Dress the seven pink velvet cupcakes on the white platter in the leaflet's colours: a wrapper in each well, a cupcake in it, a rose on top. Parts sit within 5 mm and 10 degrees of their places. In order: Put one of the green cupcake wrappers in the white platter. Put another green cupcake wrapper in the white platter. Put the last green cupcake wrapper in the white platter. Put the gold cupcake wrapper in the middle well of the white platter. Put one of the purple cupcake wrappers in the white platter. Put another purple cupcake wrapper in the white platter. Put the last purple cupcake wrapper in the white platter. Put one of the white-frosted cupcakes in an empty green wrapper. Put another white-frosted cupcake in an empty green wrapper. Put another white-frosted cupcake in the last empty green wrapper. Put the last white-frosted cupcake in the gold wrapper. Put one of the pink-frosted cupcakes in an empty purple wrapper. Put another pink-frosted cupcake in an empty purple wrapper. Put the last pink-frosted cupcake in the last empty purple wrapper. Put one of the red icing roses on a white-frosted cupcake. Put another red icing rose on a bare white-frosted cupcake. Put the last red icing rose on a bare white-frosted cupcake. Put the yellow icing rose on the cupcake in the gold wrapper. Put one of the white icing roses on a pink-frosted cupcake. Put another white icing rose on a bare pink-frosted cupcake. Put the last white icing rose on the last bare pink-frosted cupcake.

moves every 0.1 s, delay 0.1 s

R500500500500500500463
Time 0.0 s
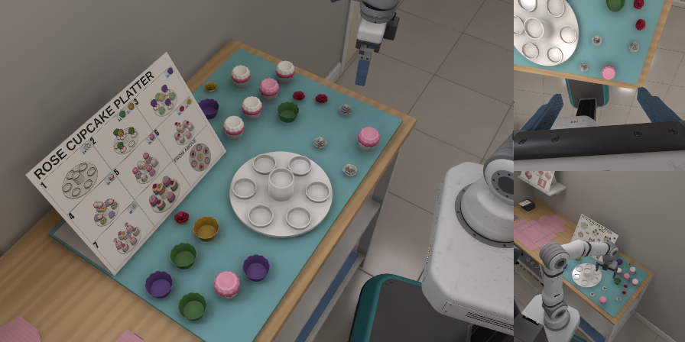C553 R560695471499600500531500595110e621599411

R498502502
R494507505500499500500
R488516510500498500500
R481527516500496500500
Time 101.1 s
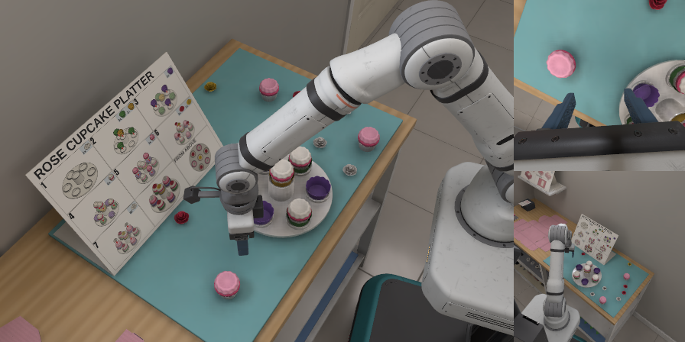C553 R493742390500600501490499600071e564622399

R484523461
R489518472
R493513483
R497506493
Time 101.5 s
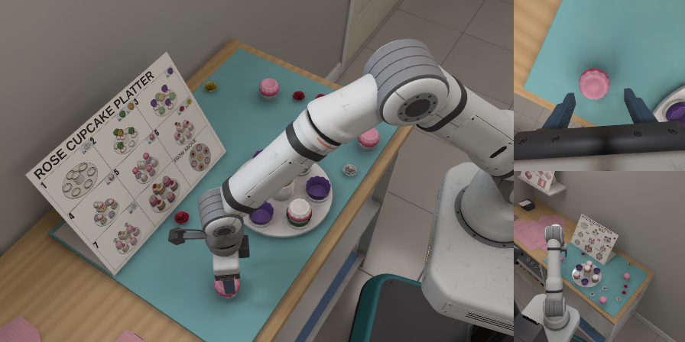C553 R487751375500600501490499600071e556630390

hold
hold
hold
R500500500
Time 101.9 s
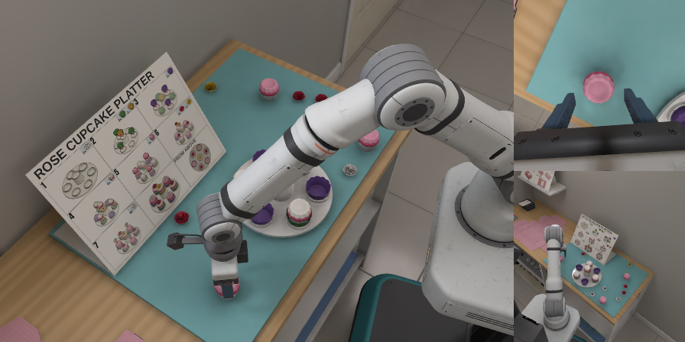C553 R487752374500600500490500600071e555632389

R500501500500500500497
R499505500500500500496
R499510499
R499514499500500500497
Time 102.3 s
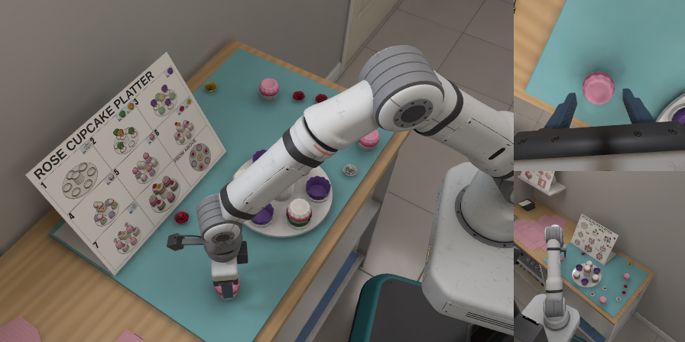C553 R487754374500600500490500600067e554632389

R499515499
R500513500500500500497
R500509500
R500506500500500500497
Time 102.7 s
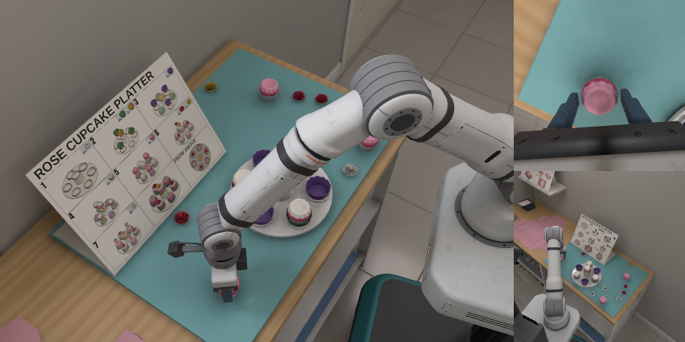C553 R486759374500600500490500600061e551636388

R500504500
R500501500500500500497
hold
R500499500500500500497
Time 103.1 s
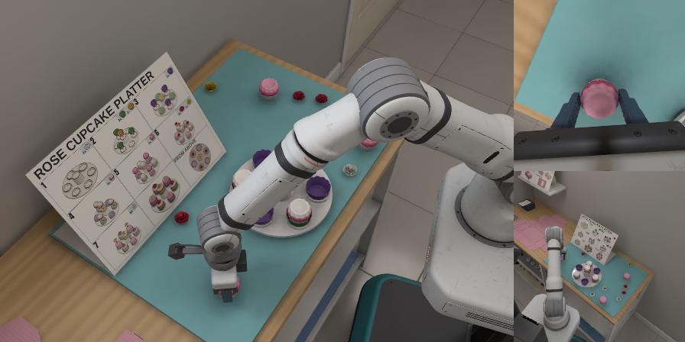C553 R486761374500600500490500600055e550637388

R500500500
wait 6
R500500500500500500497
R500500500500500500496
R500500500500500500509
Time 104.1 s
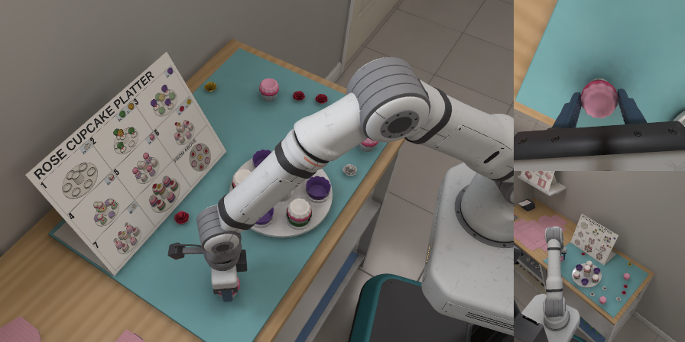C553 R486761374500600500490500600053e550637388

hold
R500500500500500500497
hold
hold
R500500500500500500509
